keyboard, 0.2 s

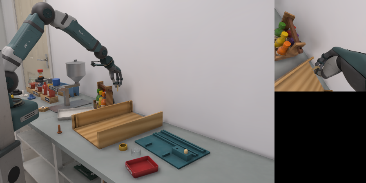R -125 333 1386, 13 99 -9, 57 0 82, 6, tips 15 36 124, 24 57 125, 7 57 125. Base. Camera 555, 0 26 97, 100 0 0

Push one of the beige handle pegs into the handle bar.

> a23 r7 w33 q4 x6
